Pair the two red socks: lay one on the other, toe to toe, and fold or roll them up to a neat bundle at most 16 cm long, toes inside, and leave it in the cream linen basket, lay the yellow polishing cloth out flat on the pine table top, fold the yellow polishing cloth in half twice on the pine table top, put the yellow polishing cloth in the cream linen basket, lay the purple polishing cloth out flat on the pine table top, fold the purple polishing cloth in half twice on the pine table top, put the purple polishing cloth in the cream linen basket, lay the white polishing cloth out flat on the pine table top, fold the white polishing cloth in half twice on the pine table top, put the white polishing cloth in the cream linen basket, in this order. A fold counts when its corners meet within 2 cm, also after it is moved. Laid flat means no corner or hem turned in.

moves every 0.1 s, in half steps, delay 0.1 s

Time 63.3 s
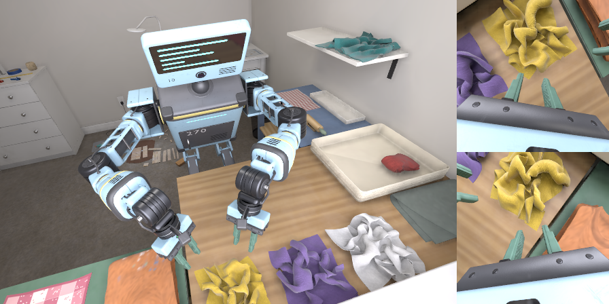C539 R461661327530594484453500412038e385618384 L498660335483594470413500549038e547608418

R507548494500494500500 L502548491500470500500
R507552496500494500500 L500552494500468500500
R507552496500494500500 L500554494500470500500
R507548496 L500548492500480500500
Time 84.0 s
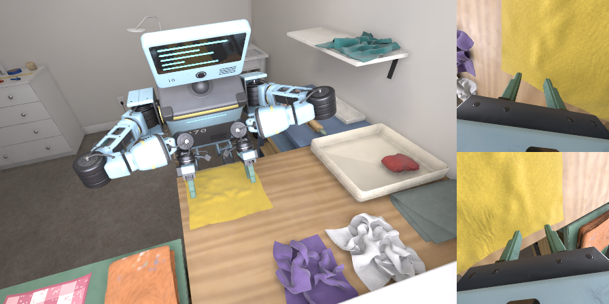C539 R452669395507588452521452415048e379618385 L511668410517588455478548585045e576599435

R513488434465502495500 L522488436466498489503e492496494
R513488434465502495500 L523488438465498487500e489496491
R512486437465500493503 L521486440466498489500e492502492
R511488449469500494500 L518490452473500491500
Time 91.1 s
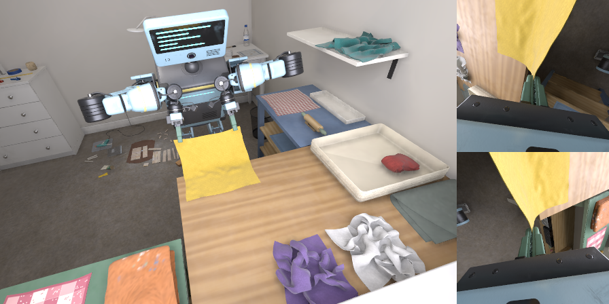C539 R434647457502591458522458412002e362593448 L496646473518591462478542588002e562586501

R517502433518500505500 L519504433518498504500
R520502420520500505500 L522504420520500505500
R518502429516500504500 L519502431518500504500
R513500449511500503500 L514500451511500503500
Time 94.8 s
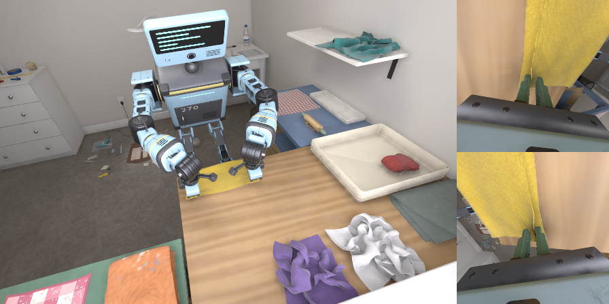C539 R447677406483594531523534409013e403619444 L512676423500594535477466591013e534616477

R501498498498500501512 L499500498498500499512
R502496491491500498500 L502498491491500496500e509486504
R505496486484500496515 L505494486484500496515
R504494482480500495500e473482493 L505492482480500495500
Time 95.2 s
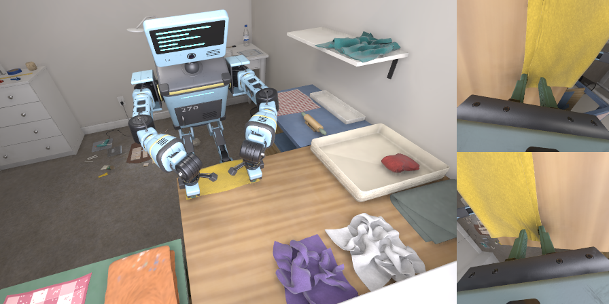C539 R448676405484595527523530407032e401618444 L512676422502595531477470593031e535614478

R505490482479500493511 L505492480480500495511
R505484482478500494500 L505486482478500496500
R504478491478500496509 L499476488477498498509
R504468514479500499500 L486468508476498504500
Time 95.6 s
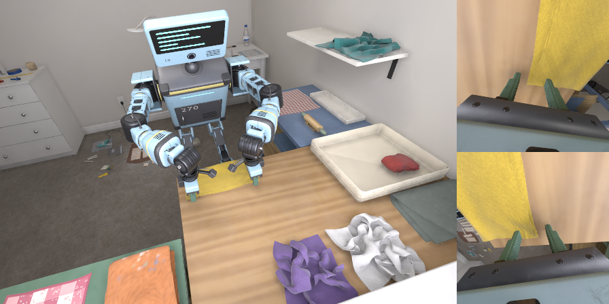C539 R449674401488599511524514404057e394614443 L513673418505599515476486596056e542610481

R503466543480500503516 L467468530479500514516
R504478569484500509500 L450478551480500526500e572488545
R503490582491498511511 L441490564486498531511
R503496574494498510500e490484501 L449496557489498528500
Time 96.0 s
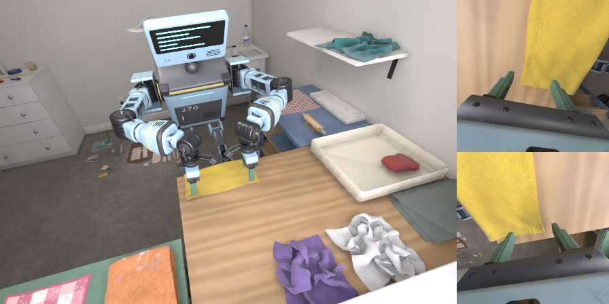C539 R450668409485599499524502403075e388609442 L506668424495600501476498597075e552608487

R502498553496500507500e496488501 L461498541493500521500
R501500527e504492501 L480500520497500511500
R500500508501500502500e504494501 L493500504
Re502504499
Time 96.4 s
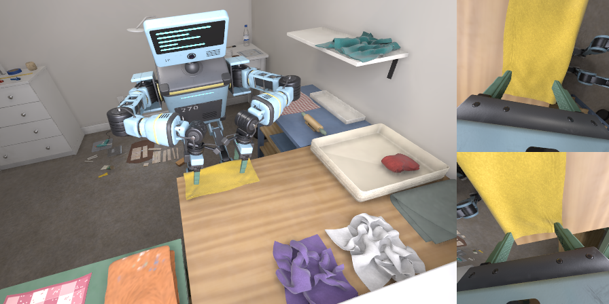C539 R450668421480598495525500403084e387607443 L498667433480598494475500597083e561609493

hold
L500498500
hold
hold
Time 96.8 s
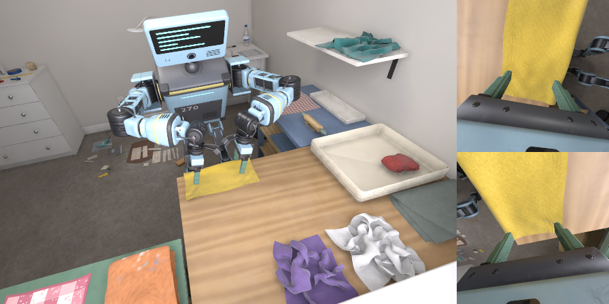C539 R450668421480598495525500403084e387607443 L498667433480598495475500597083e561610493

R502506501499500504500 L502506501499500504500
R505516503497500511500 L505516505497500511500
R510530506496498516500 L508530508496498516500
R510540508495498518500 L509542512495498518500
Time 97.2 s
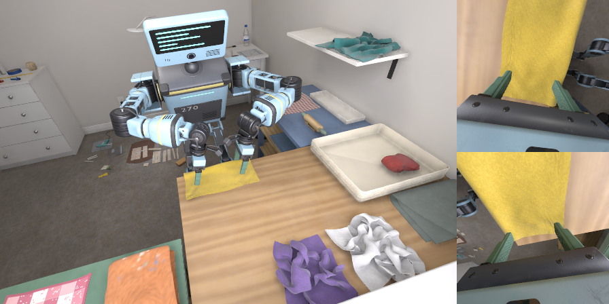C539 R451670422475597494525500403084e389608443 L499669434475597493475500597083e563611494

R508542506495500514500 L506542509495500514500
R505536503498500507500 L503536503498500507500
R504522493501492502500 L496522501501494502500
R507510481500484500500 L492510502500484500500e500496500
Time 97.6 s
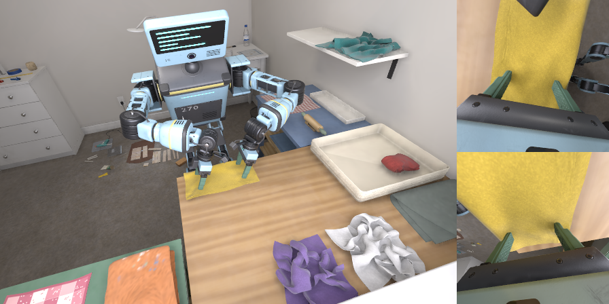C539 R453678422467594491526500403084e396612443 L500677435467594491474500597083e567618499

R514504469500474500500 L489506505500474500500e503490503
R521504461500466500500 L487506506500466500500
R522504457500464500500 L485506506500464500500
R523504454500462500500 L483506507500462500500
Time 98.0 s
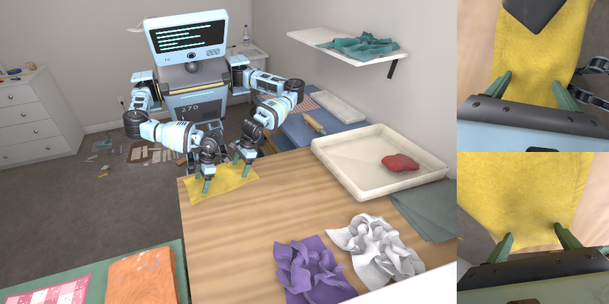C539 R456678416469594484545500411084e399612444 L497677436469594484455500589083e568617499

R523504454500462500500e518496504 L483506505500462500500
R523504456500462500500e516496504 L485506504500462500500
R523504456499462498500e515500502 L485506506500462500500
R525504456499460498500 L483506507500462500500
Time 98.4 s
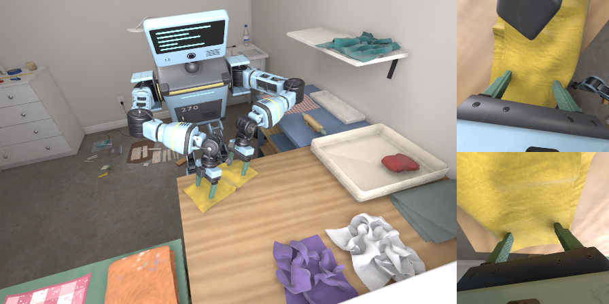C539 R461678407474594477568500426084e403611444 L494677437474594477432500574083e567616499

R524504458500460500500 L483506507502462499500e486492485
R525504462500462500500 L481506505501462498500
R528504467500462500500 L478506502499462498500
R530504473500462500500 L475506500500462500500
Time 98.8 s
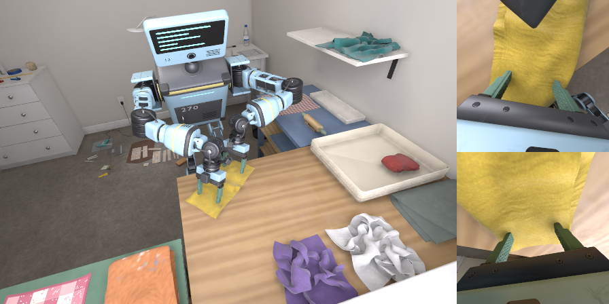C539 R466678398482594471585500448084e406612445 L490677439482594471415500552083e565615496

R532504479500462500500 L474506497500460500500
R533504483500462500500 L472506495500460500500
R534504487499462498500 L470506496500462500500
R534504487499462498500 L470506496500462500500e459498470
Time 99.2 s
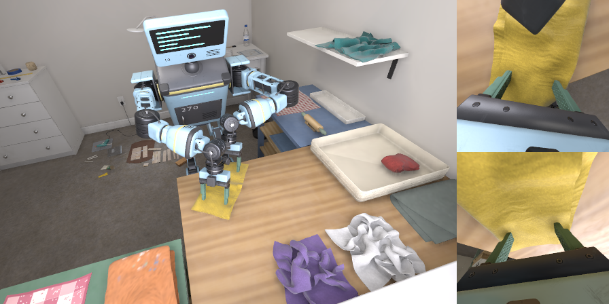C539 R472678394491594467596500474084e409614446 L485677438491594467403500526083e559615491

R534504489500460500500 L470506496499462498500
R534504489500460500500 L470506496499462498500
R534504489500462500500 L470506496502462499500
R534504487502462499500 L472506495502462499500
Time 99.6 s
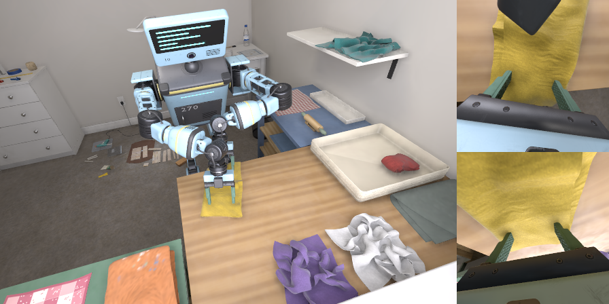C539 R480678391501594465600500505084e413615447 L478677437501594466400500495083e548615484

R530504490502466499500 L474506497500466500500
R523502492499474498500 L481504497500474500500
R514484498499484498500 L487486499499484498500e478486489
R504458499500496500495e498472499 L496460499499494498495e491470496
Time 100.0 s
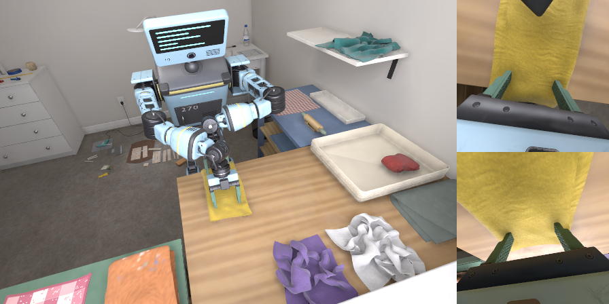C539 R485678390508594467597500524084e415616448 L473677437508594467403500476083e541615480

R489448507501510496500e479462491 L503450503498508494500
R474460519504524491495 L510460508497522488495
R463476524507532486500 L513476509494530485500
R463486524507534486495 L513486509494532485495
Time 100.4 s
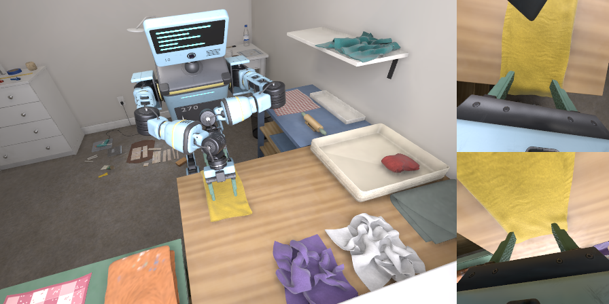C539 R481669392509594467599495513074e410611446 L475668438510593464401505486073e542610481

R463490524507534486500 L513490509494532485500
R463490524507534486495 L513492509494532485495
R461490525507534486500 L513492509496530485500
R463492524507534486496e451486495 L513490509496530485496
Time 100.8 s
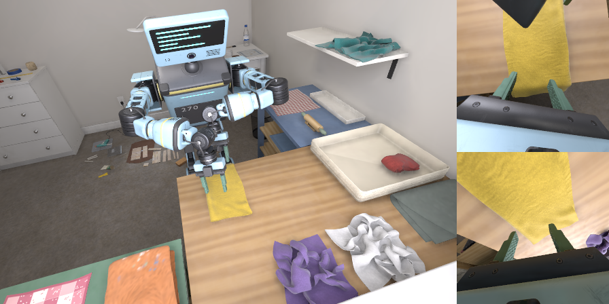C539 R473667397511594469598484487064e397608443 L478666440510590457402516510063e545607483

R463492524507534488500 L513490509494530485500
R463492524507534488495 L513492509494532485495
R463492524507534486500 L511492509494532485500
R464490526505534486497 L511490509494530485497e516478512
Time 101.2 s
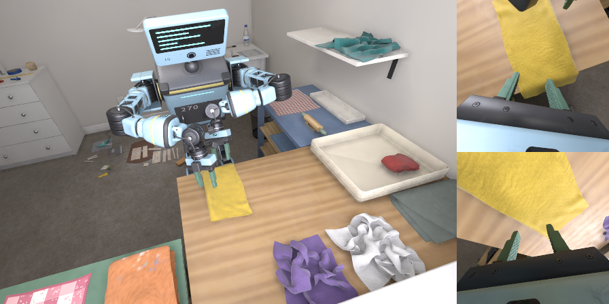C539 R464665404514594470587474459055e383606443 L480664442509586450410529534054e549603486

R469492529502532485500 L511494509493530483500
R474496534501530481500 L511494509493532481500
R482500540496528478500 L508498508491530482500
R489504544492526477500e456504506 L506502509488528480500
